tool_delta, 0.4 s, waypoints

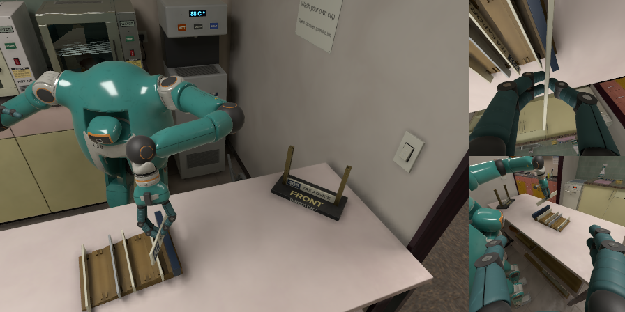R -734 520 808, 85 31 -44, -45 -3 -89, 126, tips 0 -75 146, 12 74 147, -12 74 147. L -177 663 524, 15 94 -29, 99 -13 6, 0, tips 0 9 145, 12 -9 146, -12 -9 146. Base. Camera 842, 2 61 79, 100 -4 0

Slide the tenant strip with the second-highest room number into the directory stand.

R500500500500500500500 L522608480491493550499t500478488i500517492m500516492
